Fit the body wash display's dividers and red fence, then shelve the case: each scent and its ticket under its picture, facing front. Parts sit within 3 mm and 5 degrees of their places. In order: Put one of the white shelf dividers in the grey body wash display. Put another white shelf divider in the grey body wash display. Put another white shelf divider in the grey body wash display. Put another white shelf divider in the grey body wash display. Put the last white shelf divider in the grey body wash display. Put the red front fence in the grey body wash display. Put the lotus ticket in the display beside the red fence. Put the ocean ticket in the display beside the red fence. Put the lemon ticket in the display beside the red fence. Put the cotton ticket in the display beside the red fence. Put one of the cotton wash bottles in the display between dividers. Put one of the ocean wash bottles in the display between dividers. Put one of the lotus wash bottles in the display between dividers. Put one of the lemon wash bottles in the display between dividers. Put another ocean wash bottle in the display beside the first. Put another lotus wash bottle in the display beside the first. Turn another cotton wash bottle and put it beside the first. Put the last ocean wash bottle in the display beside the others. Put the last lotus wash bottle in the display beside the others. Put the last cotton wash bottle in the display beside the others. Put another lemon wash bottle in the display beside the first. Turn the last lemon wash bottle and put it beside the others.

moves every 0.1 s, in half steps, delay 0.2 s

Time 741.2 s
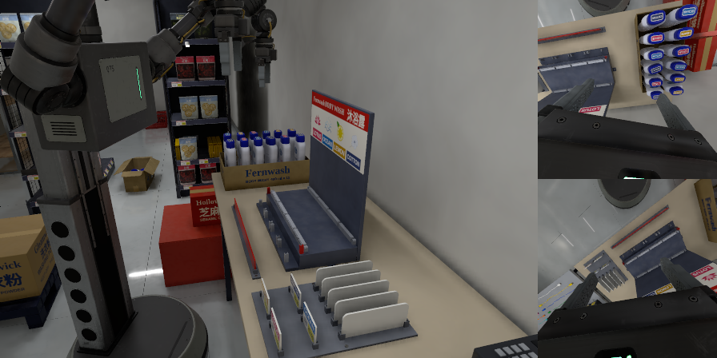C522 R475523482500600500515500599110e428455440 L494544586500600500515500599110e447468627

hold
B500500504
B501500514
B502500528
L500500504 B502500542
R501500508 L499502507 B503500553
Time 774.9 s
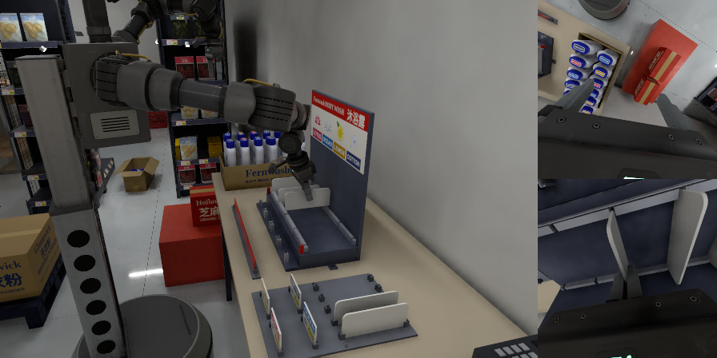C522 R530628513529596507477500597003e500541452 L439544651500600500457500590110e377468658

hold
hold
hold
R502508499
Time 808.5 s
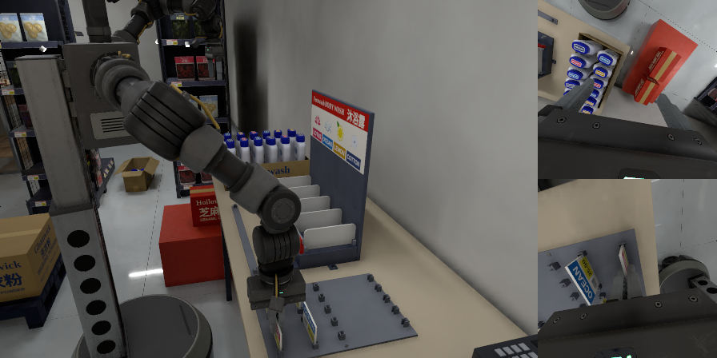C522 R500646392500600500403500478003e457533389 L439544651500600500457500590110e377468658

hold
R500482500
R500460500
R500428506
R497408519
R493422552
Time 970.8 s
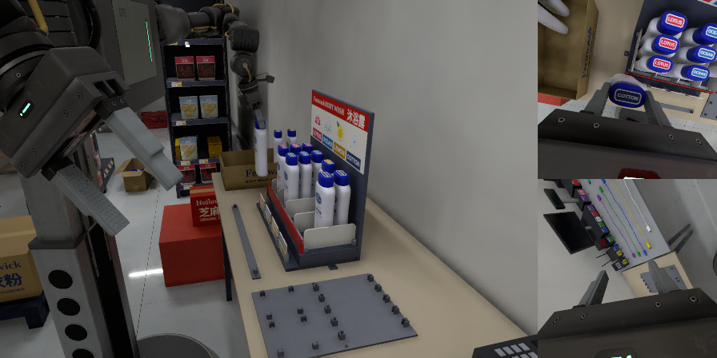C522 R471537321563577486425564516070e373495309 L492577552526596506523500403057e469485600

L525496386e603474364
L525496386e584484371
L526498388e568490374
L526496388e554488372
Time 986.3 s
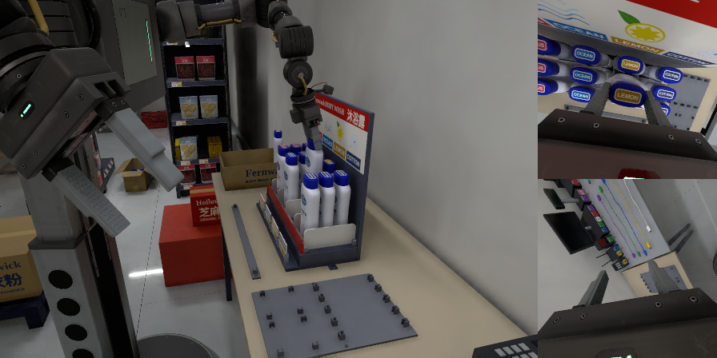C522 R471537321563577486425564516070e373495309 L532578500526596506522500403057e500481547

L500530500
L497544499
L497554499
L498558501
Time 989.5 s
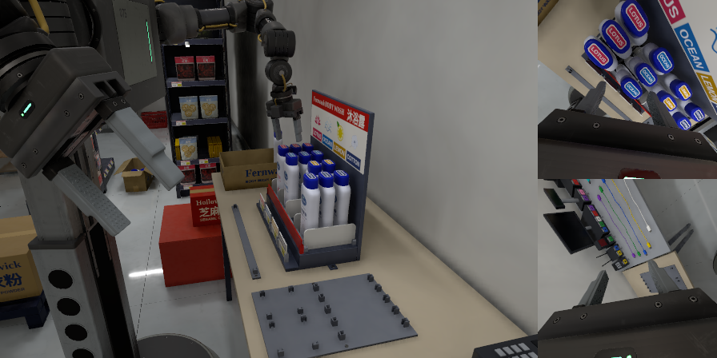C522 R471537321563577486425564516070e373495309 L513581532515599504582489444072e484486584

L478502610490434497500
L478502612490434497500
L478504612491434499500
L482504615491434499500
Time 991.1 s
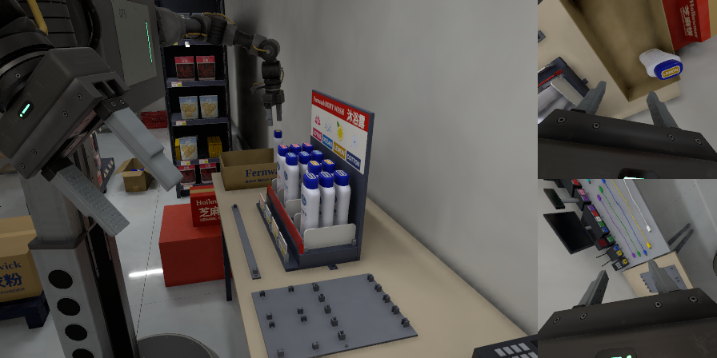C522 R471537321563577486425564516070e372494309 L504590629505600501533497594072e447495614

L516530571496446501500
L517526543500460500500
L512518519502476499500
hold
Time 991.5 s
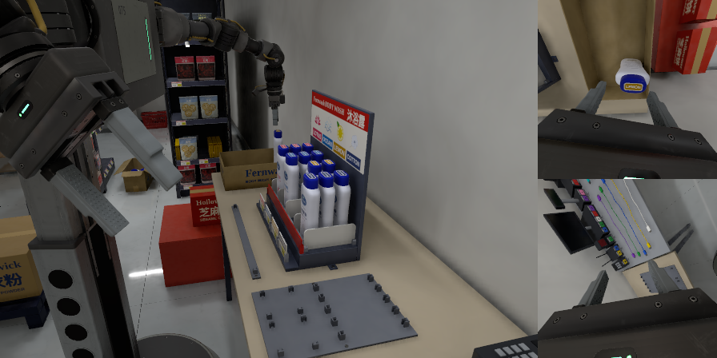C522 R471537321563577486425564516070e372494309 L506595644504600499499501600072e459503607

hold
hold
hold
hold
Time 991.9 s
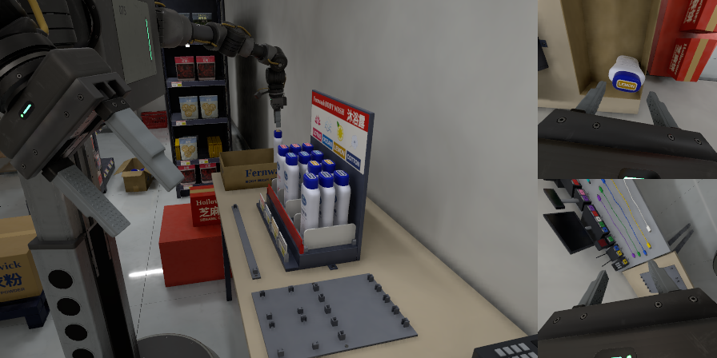C522 R471537321563577486425564516070e372494309 L507596645504600500492500600072e461504606

hold
hold
hold
L500512500500498500500
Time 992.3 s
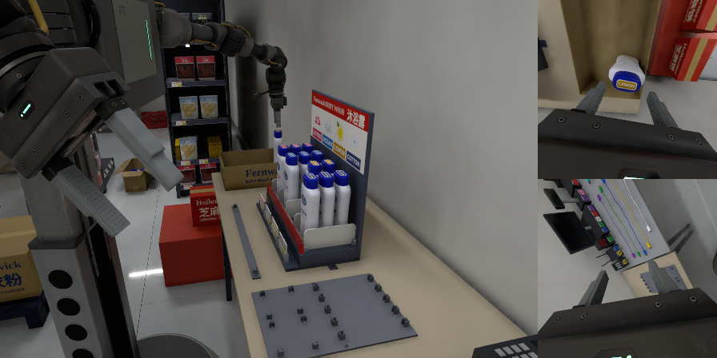C522 R471537321563577486425564516070e372494309 L507597645504600501492500600072e461504606

L503528501
L504546500500498500500e518534486
L506554500500498500500
L502550499
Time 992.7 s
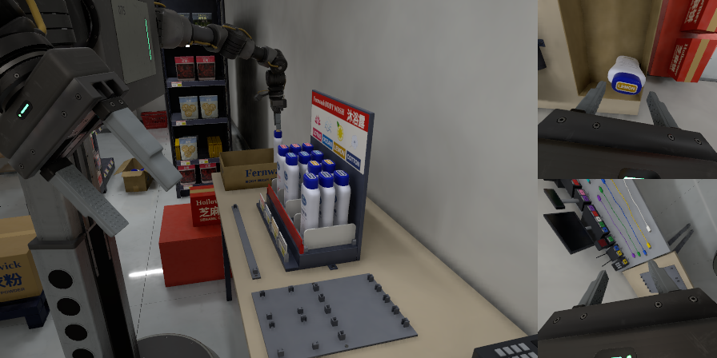C522 R471537321563577486425564516070e372495309 L507601645504600500491500600072e463508604

L502538499
L500520500
hold
hold
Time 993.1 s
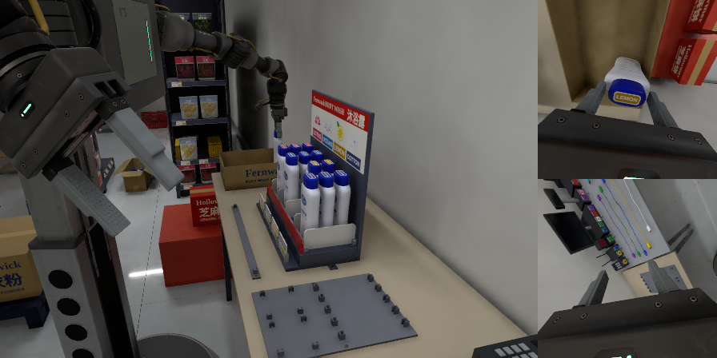C522 R471537321563577486425564516070e373495309 L508610645504600500490500600072e466515600

L500500500500500500479
hold
hold
hold
hold
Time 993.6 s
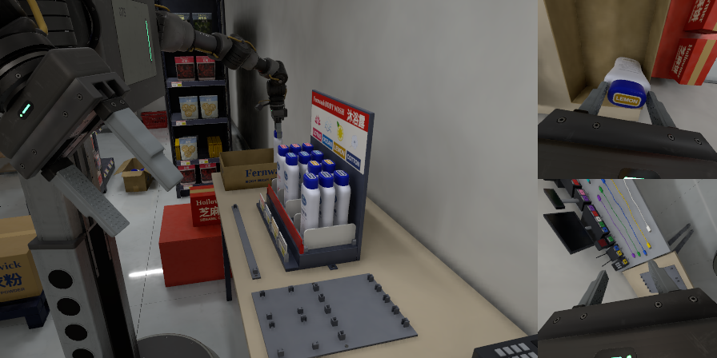C522 R471537321563577486425564516070e373495309 L508610645504600500490500599058e466515600

hold
L500484500
L498464501500500500490
L496430500
L492398497
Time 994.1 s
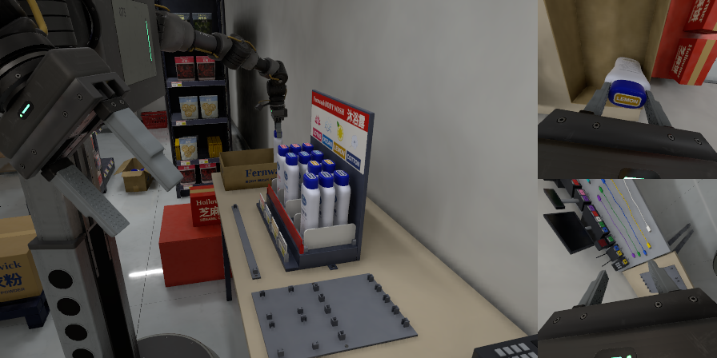C522 R471537321563577486425564516070e372495309 L508608645504600501490500599057e465513601

L492380490499502498500
L490380480499508498500
L488400453499526498500
L483426421497544499500e425446534
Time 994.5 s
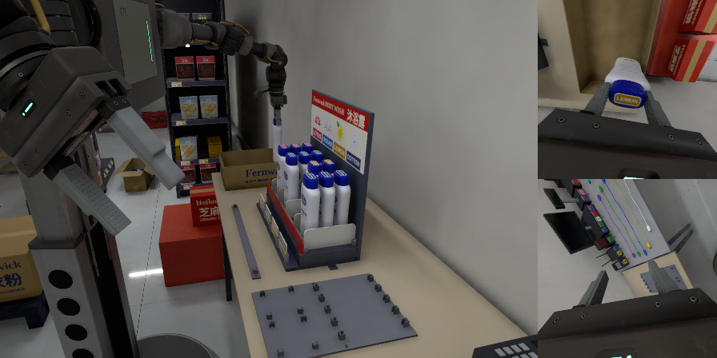C522 R471537321563577486425564516070e373495309 L507589644504600501491500600057e456497609

L482460395497558499500
L480484381498564501500
L482496376498568501500
L482498376498568501500
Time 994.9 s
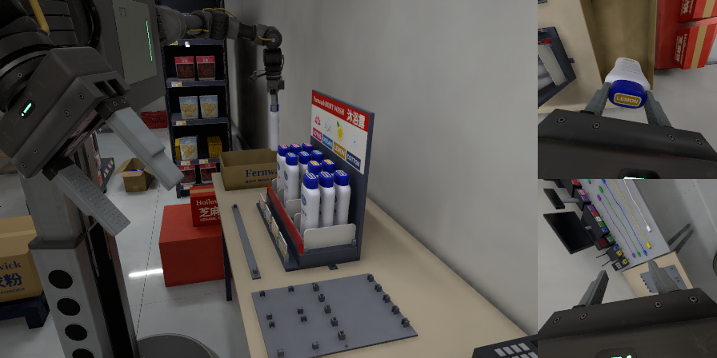C522 R471537321563577486425564516070e373495309 L503577628504600499522500598057e443490615

L479500379498568501500
L475500379498568501500
L467500382498568501500e509494494
L463498381498568501500e513492495
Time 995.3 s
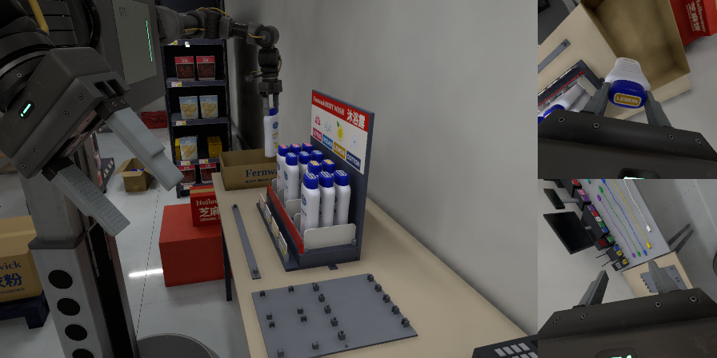C522 R471537321563577486425564516070e373495309 L498577601503600498568500573057e440490616

L459498383498568501500e520492492
L459498383498568501500e530494488
L464500383498568501500e547492479
L473500386499566503500e567492469
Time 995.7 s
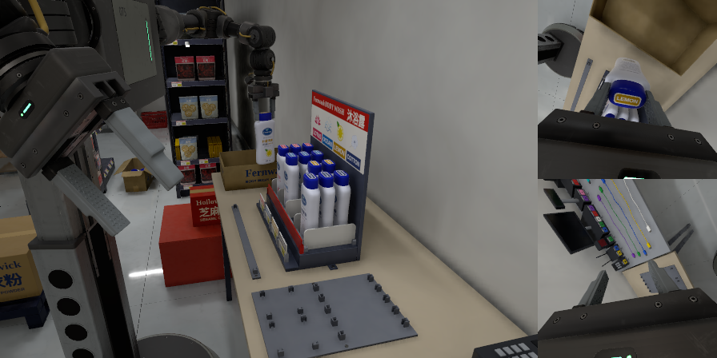C522 R471537321563577486425564516070e372495309 L491577581502600496592499539057e443489615

L489500382499568503500e591486453
L503500380500568500500e602486442
L517498381500568500500e610484425
L522498379499568503500e612490414
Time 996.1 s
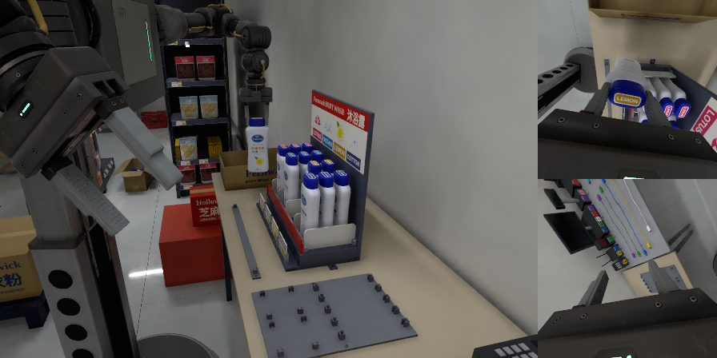C522 R471537321563577486425564516070e373495309 L487577558500600496600500493057e460487607

L528496381498566501500e604490404
L526500382498566501500e595494399
L526498384499566498500e587494394
L526496384500566500500e579494386
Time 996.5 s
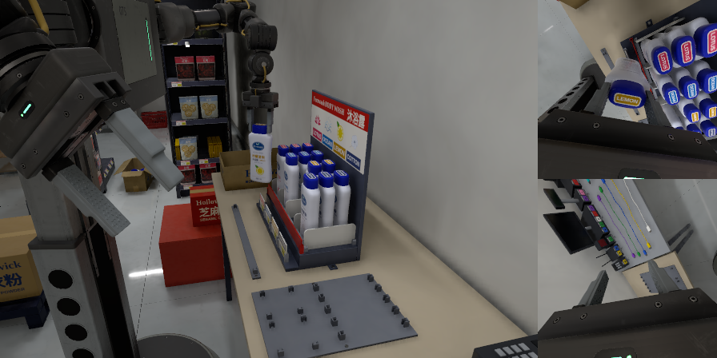C522 R471537321563577486425564516070e373495309 L492577534497600496585500448057e481485588

L528496383500566500500e570494384
L531498384500566500500e560494381
L544500394499562498500e547498391
L559500411499556498500e534498407
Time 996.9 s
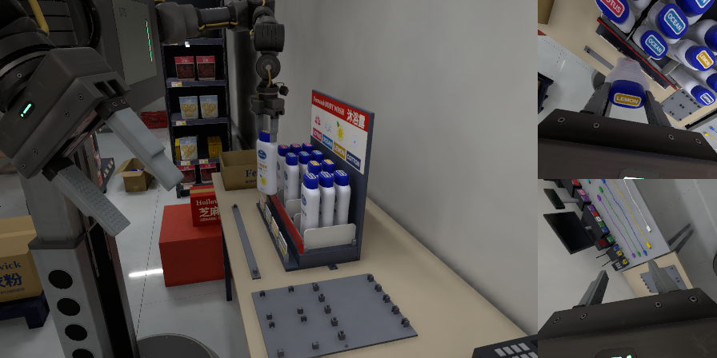C522 R471537321563577486425564516070e373495309 L498577507496600499548501412057e496484564

L583500454497536499500e517496441
L595502494500516500500e508494471
L581502519e503498490
L553500520499500498500e500500496
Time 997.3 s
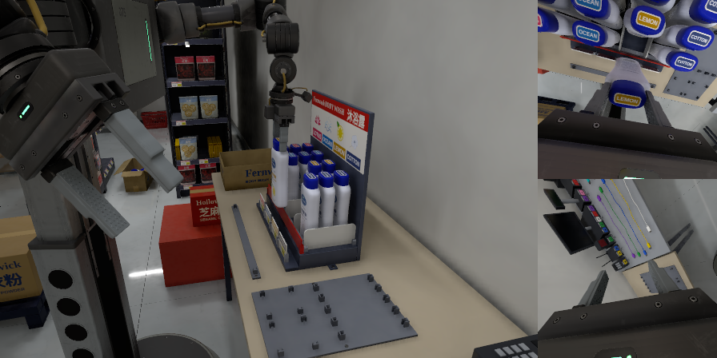C522 R471537320563577486425564517070e373495309 L510578495495600499522500403057e500484550

L525498509
L508496503
hold
hold
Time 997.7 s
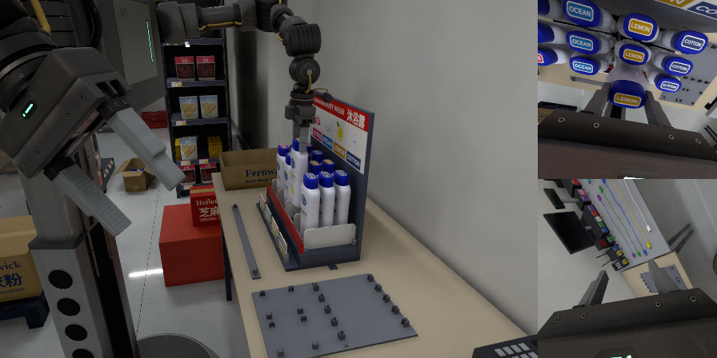C522 R471537321563577486425564516070e373495309 L520579498495600499522500402057e500484549

hold
hold
hold
hold
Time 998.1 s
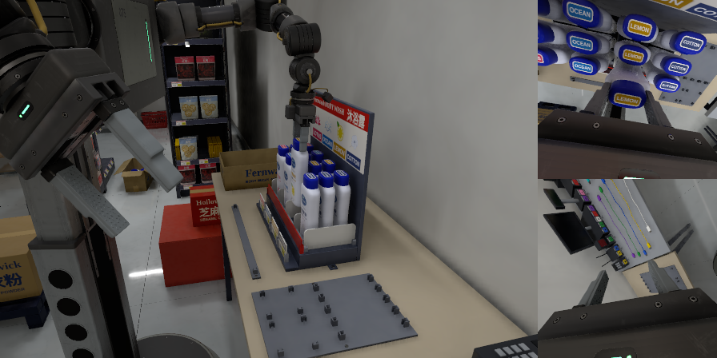C522 R471537321563577486425564516070e373495309 L520579498496600499522500402057e500484549

hold
L500506500
L503516501
L503526501
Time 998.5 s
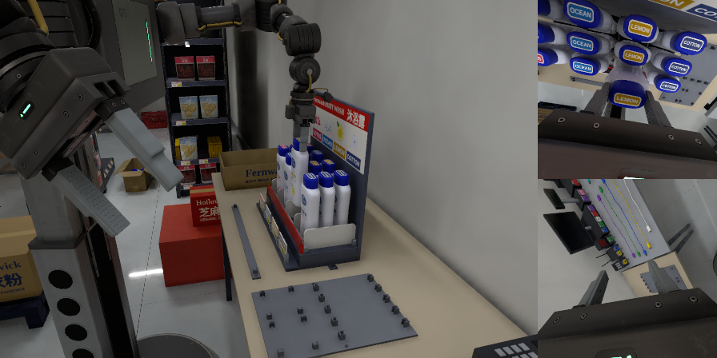C522 R471537321563577486425564516070e373495309 L520579498496600499522500402057e500484549

L500530500
L498542501
L498552501
L498558501
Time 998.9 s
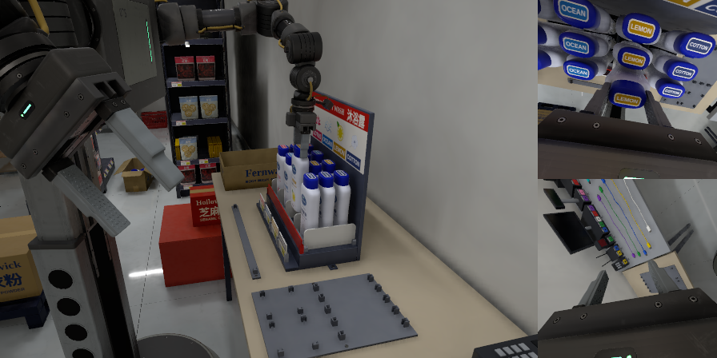C522 R471537321563577486425564516070e373495309 L520586498496600499522500402057e501489548

L500554500
L500540500
L497522499
L499506498
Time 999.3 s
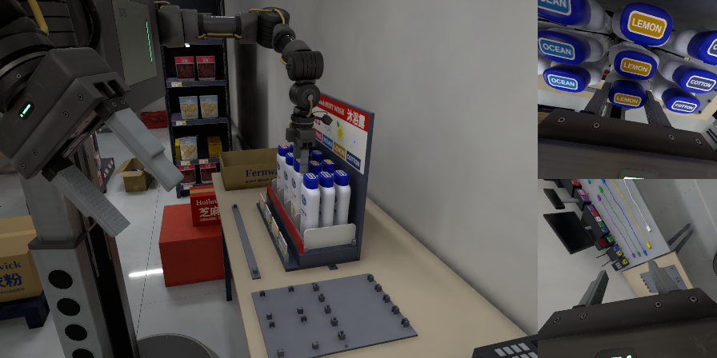C522 R471537321563577486425564516070e373495309 L520597498496600499522500402057e501497547

L498502501
hold
hold
hold
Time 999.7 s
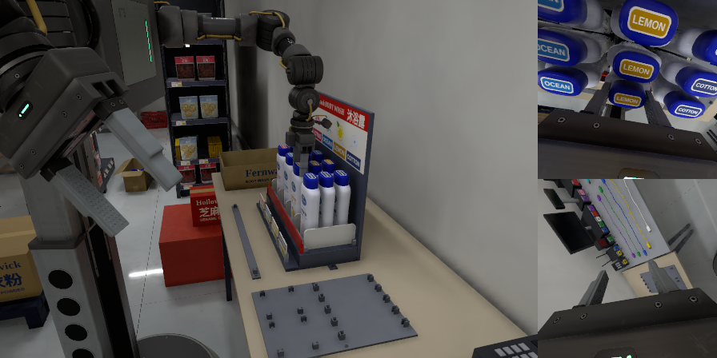C522 R471537321563577486425564516070e373495309 L520598498496600499522500402057e501498547

L500504500501500502515
hold
hold
hold
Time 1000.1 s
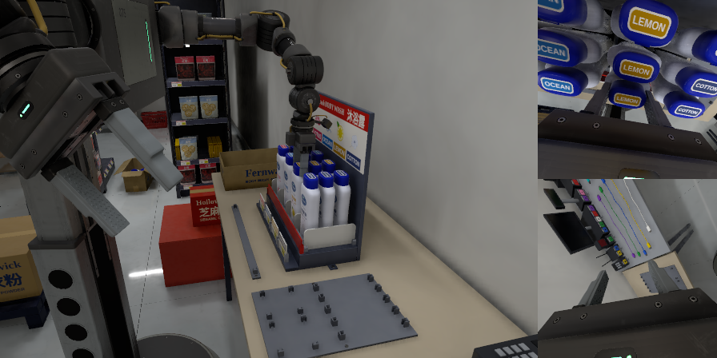C522 R471537321563577486425564516070e373495309 L520598498496600499522500402062e501498547

hold
hold
L498490501
L500476500
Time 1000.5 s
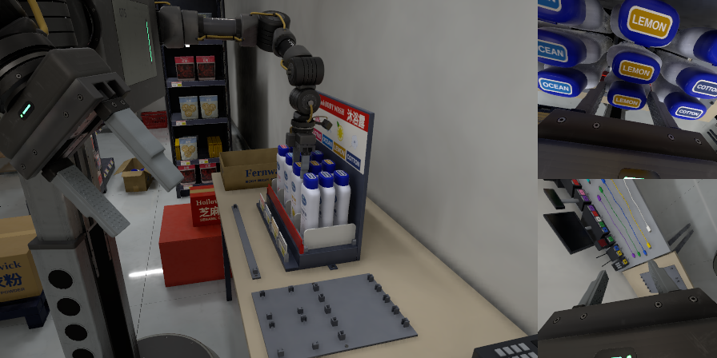C522 R471537321563577486425564516070e373495309 L520599498495600499522500402072e502498546

L500450500500500496500
L498422501501500493500e496436512
L491412504504500483500
L483424507506500472500
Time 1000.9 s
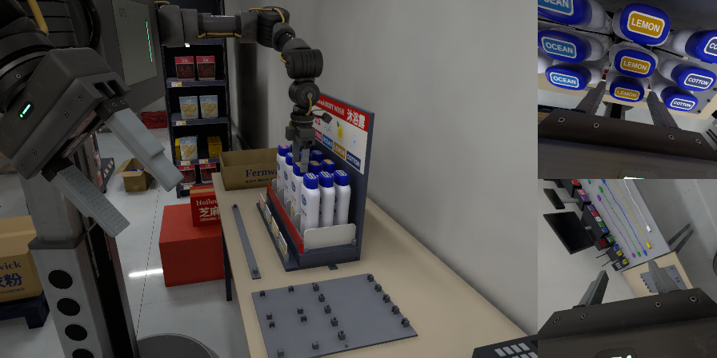C522 R471537321563577486425564516070e373495309 L520590498498600499522500402072e501492548

L476444505509500464518
L476456505510500461500e498454479
L477464503510500461500e501448461
L477466503509500464500e501440437
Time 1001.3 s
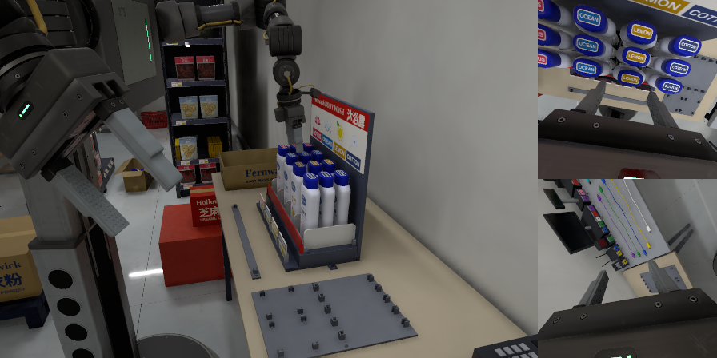C522 R471537321563577486425564516070e372495309 L516577499521598505522500402080e500480549

L477466503509500464500e499438412
L476464505509500464500e495438390
L478470505507500469500e490446390
L484476504506498478500e489464408
